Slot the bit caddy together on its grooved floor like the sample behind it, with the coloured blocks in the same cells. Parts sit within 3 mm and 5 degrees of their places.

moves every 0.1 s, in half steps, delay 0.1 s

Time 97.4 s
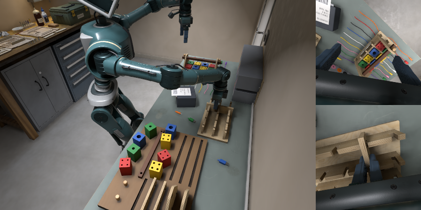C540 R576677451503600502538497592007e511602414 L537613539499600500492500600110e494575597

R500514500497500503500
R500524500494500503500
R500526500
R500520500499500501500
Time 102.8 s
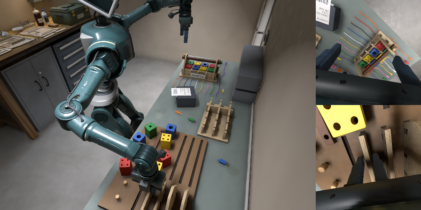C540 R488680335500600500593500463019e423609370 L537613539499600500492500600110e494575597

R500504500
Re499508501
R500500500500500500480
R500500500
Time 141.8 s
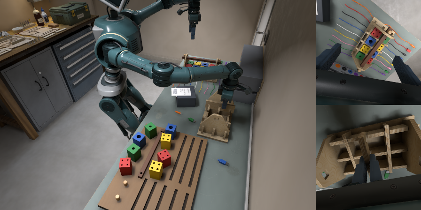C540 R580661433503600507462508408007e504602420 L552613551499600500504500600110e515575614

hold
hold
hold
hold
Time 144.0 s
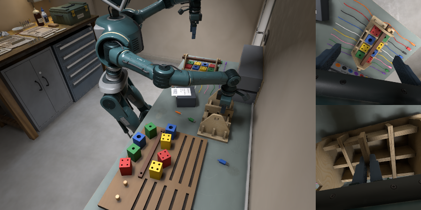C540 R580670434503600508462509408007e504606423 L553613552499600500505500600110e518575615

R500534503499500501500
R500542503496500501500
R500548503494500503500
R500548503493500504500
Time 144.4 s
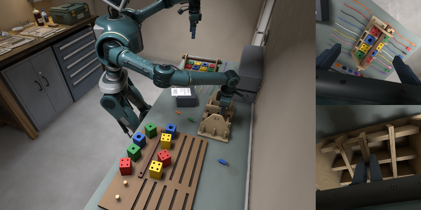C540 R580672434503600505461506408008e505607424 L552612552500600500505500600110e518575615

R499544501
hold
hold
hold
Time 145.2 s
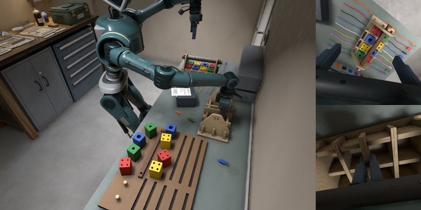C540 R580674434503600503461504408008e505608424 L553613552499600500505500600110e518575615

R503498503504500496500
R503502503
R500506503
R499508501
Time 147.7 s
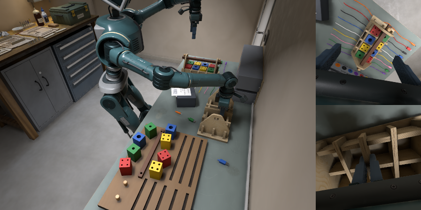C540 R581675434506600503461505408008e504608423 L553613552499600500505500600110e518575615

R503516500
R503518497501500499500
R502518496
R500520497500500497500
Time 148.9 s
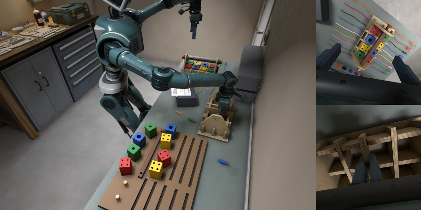C540 R581673434508600505461508408008e502607421 L553613552499600500505500600110e518575615

R499510501
R497510500
R496510498
R496512498
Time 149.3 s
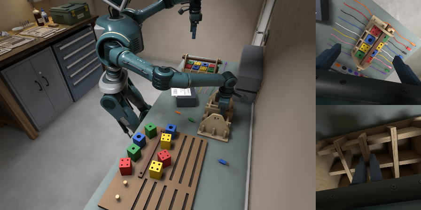C540 R581674435507600503461506408008e503608422 L553613552499600500505500600110e518575615

R499514501504500499500
R500516500
R501518499503500500500
R500520497501500499500
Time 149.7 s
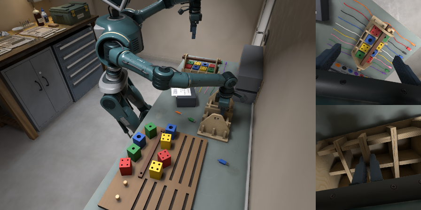C540 R581675435507600503461506408008e504608423 L553613552499600500505500600110e518575615

R499520496
R499522496500500497500
R499522499
hold
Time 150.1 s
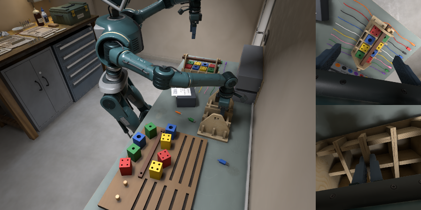C540 R581675435506600502461504408008e504608423 L553613552499600500505500600110e518575615

hold
R499514499
R499506499
R499496499
R499486499
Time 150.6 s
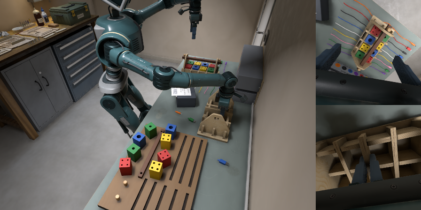C540 R581675435506600502461504408008e504608423 L553613552499600500505500600110e518575615

R500476500
R501470501503500500500
R500472503
R500476503
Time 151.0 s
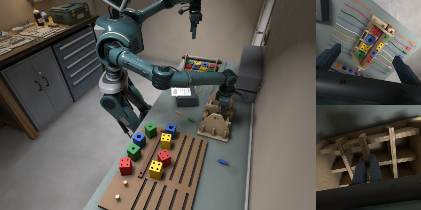C540 R581671434507600503461505408008e503607422 L553613552499600500505500600110e518575615

R501484501506500497500
R501488501513500493500
R500490500520500489500
R500488500525500488500
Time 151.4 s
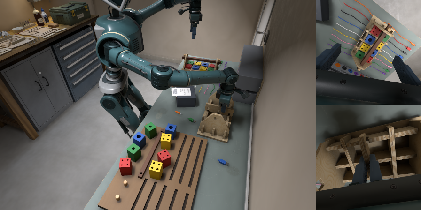C540 R581668435509599509461512409007e502606421 L553613552499600500505500600110e518575615

R499490499522500491500
R500492500514500492500
R500496500507500496500
hold
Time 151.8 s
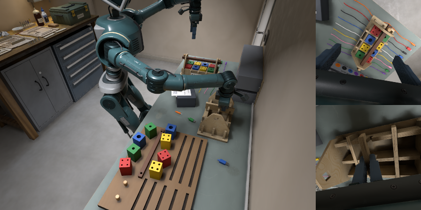C540 R581665435516596523463527411007e497607416 L553613552499600500505500600110e518575615

hold
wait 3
R500502500
hold
hold
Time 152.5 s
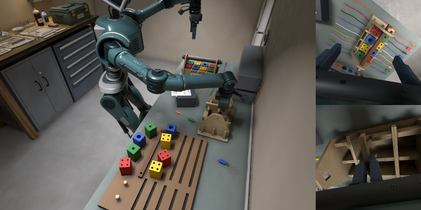C540 R581666435516596523463528411007e497607416 L553613552499600500505500600110e518575615

hold
R500506500497502500500
R500512500
R499516501497500500500
R500516500
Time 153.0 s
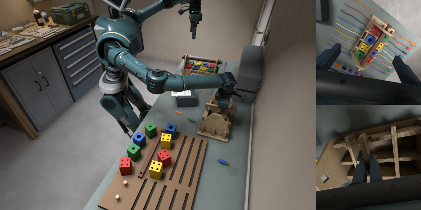C540 R581668435516596521462526411007e497608416 L553613552499600500505500600110e518575615

R500518500
R499522499
R499524499499500501500
R500526500494500503500
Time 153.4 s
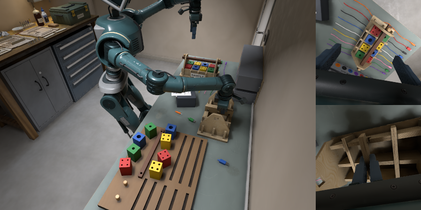C540 R581670435516596521462526411007e497609416 L553613552499600500505500600110e518575615

R500522500490500504500
R500518500487500504500
R499514499486500505500
R499514499486500505500
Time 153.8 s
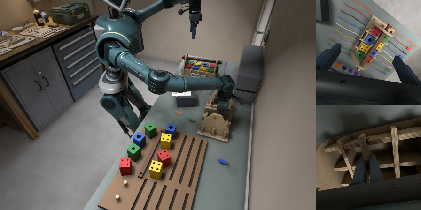C540 R581674435514598515462519410007e499609418 L553613552499600500505500600110e518575615

R500514500484500506500
R500514500484500506500
R500516500487500507500
R500514500490500504500
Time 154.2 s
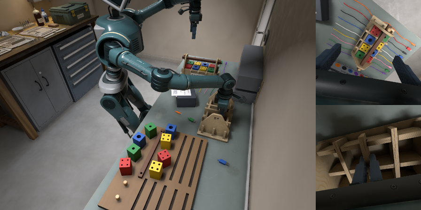C540 R581676435509599504461507408007e502609421 L553613552499600500505500600110e518575615

hold
R500506500
hold
hold
R500516500494500503500
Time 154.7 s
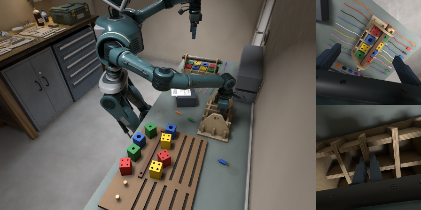C540 R581677435508600501461504408007e503609422 L553613552499600500505500600110e518575615

R500526500491500502500
R500528500494500503500
R500524500
R500512500
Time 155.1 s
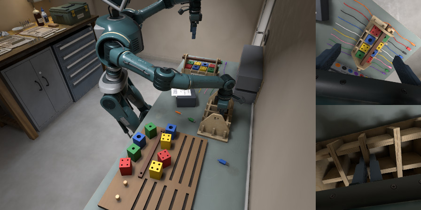C540 R581680435506600497461500408007e505610424 L553613552499600500505500600110e518575615

R500508500500500500512
hold
hold
R500500500
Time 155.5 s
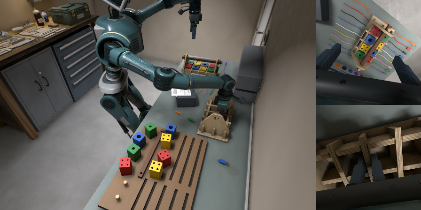C540 R581681435506600497461500408018e505611425 L553613552499600500505500600110e518575615

R500494500
R500484500
R500474500
R500460500
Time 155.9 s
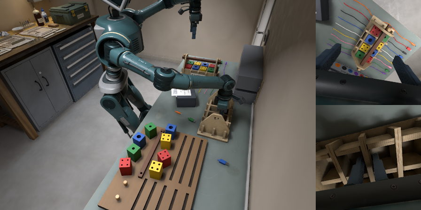C540 R581680435506600497461500408019e505610424 L553613552499600500505500600110e518575615

R497450500500500500535
R485440495499502501500
R466436490499506501500e473464465
R441444484500510500500e448464444
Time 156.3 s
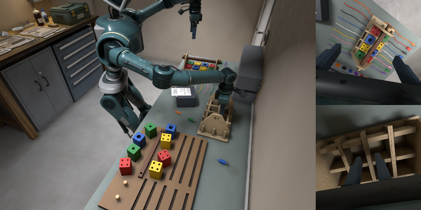C540 R580670435506600497460499408032e503605421 L553613552499600500505500600110e518575615

R419460477501514501500
R403478472503516503500
R399492473503516503500
R398502472503516503500
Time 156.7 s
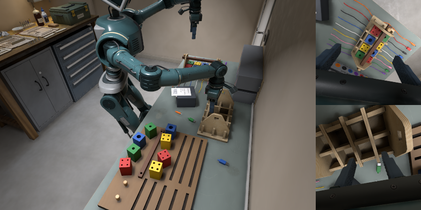C540 R563660430505600497452500412054e489600409 L553613552499600500505500600110e518575615

R398506472501516504500
R396508471501518504500
R398508472501518501500
R398508472501516501500
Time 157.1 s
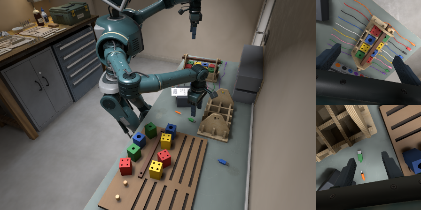C540 R541661425503600497441500419054e469600399 L553613552499600500505500600110e518575615

R398508472503516503500
R398508472503518503500
R398508472503518503500
R398508472501516504500
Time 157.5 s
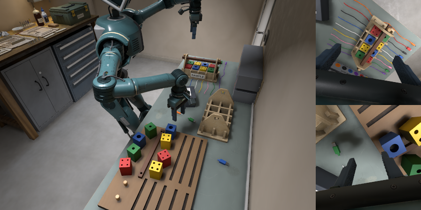C540 R519663419502600499431501427054e447600394 L553613552499600500505500600110e518575615

R399508473503516503500e393498511
R405508474503516503500e396500517
R413506477501514501500e408500525
R436504483501510501500
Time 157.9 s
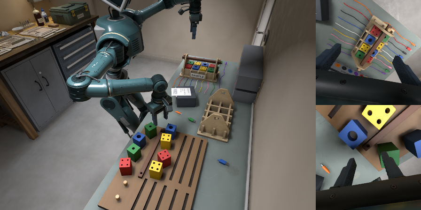C540 R497664413501600500423501437054e424599397 L553613552499600500505500600110e518575615

R459504489501506501500
R482502495
hold
hold
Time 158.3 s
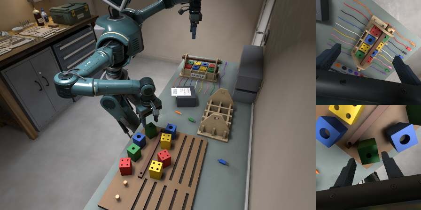C540 R487665411500600501419501441054e413598401 L553613552499600500505500600110e518575615

hold
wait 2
R501498499
hold
hold
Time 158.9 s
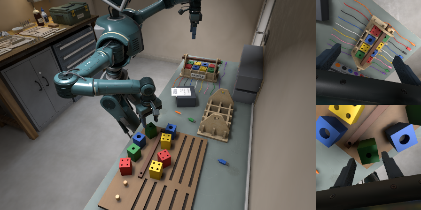C540 R487665410500600501420501441054e413598401 L553613552499600500505500600110e518575615

hold
R499516499499502501500
R497532500
R499532501
R500524500
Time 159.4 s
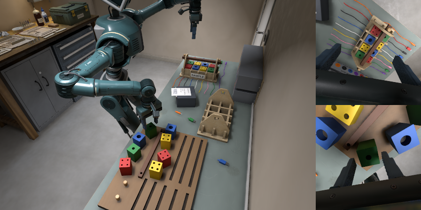C540 R487668410499600500419500441054e414598401 L553613552499600500505500600110e518575615

R500512500
hold
R500500500
R500500500500500500460
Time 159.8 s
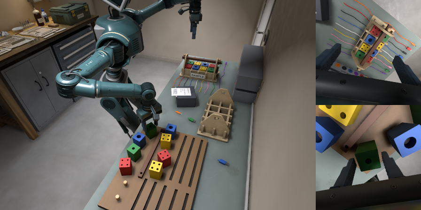C540 R487671410499600500419500441054e415598400 L553613552499600500505500600110e518575615

R500500500500500500460
R500500500500500500460
R500500500500500500460
R500500500500500500490
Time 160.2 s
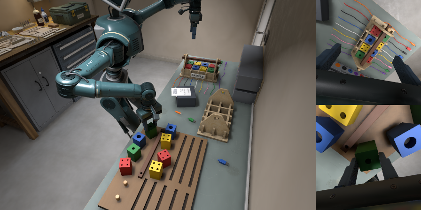C540 R487671410499600500419500441043e415598400 L553613552499600500505500600110e518575615

R500500500500500500490
R500490500500500500490
R500474500
R510450505500502500500
R524422511500506500500e514510495
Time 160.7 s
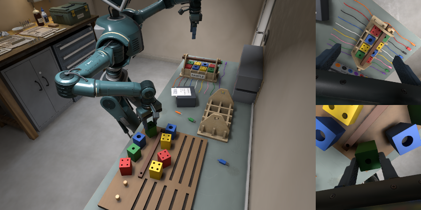C540 R487668411499600500419500442043e414598401 L553613552499600500505500600110e518575615

R545414519500512500500e545514483
R565424527500520500500
R585442533500524500500
R596460539500528500500
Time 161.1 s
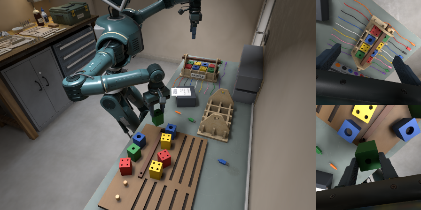C540 R499651415500600500413500451043e423599397 L553613552499600500505500600110e518575615

R602476542500530500500
R603488544500530500500
R603496544499530499500
R603502544499530499500
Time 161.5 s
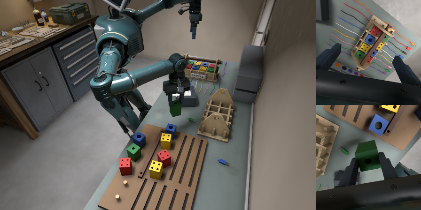C540 R521646424499600500404499471043e449599395 L553613552499600500505500600110e518575615

R603506544501530499500e607496527
R605508542501530499500e603494535 Le500496500
R603508541499530499500
R603508541499530499500
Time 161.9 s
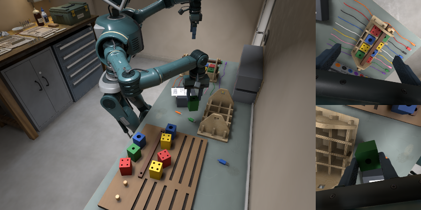C540 R543647433499600500400499494043e473598400 L553613552499600500505500600110e518574616

R603508541499530499500
R603508541499530499500
R605508542500530497500
R605510542500530497500
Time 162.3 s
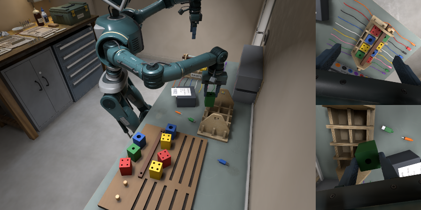C540 R566649442499600500401499517043e494599412 L553613552499600500505500600110e518574616

R599514539499528499500
R592520535499526499500
R568526524499520499500
R538530511499512499500
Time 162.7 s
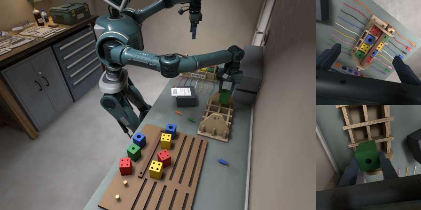C540 R586652451499600500407499536043e511599433 L553613552499600500505500600110e518574616

R517524501
R504512496
hold
hold
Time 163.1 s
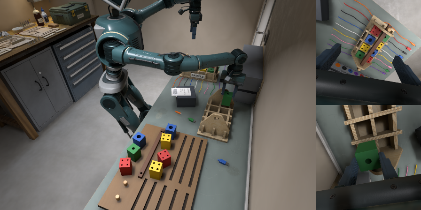C540 R589656452500600499408500539043e515601441 L553613552499600500505500600110e518574616

R500500500
R501504501
R504512507
R502516509
R503514506
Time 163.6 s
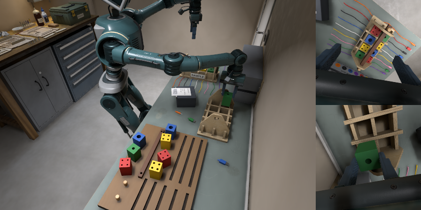C540 R590658452500600499408500539043e516602441 L553613552499600500505500600110e518574616

R501512501
R500510500
R500510500
R500508500
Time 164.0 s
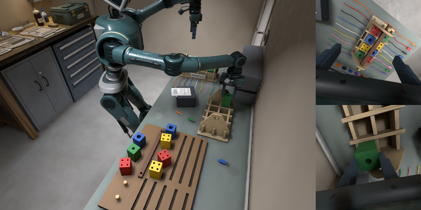C540 R590660453500600499408500539043e516603442 L553613552499600500505500600110e518574616

R500506500
R500504500
hold
hold
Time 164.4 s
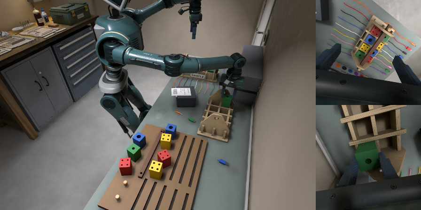C540 R590662453500600499408500539043e516604442 L553613552499600500505500600110e518574616

hold
R500514500
R500530500
R499542501
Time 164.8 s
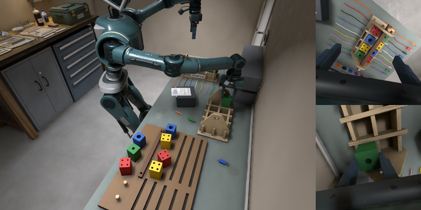C540 R590663453500600499408500539043e516604442 L553613552499600500505500600110e518574616

R499544501
R500534500
R500522500
R500510500
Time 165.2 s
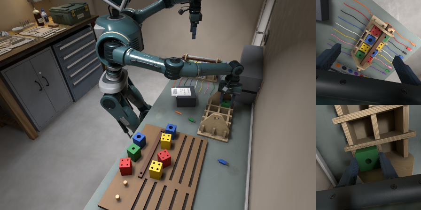C540 R590672453500600499408500539043e516609444 L553613552499600500505500600110e518574616

R500502500500500500510
R500500500500500500509
hold
hold
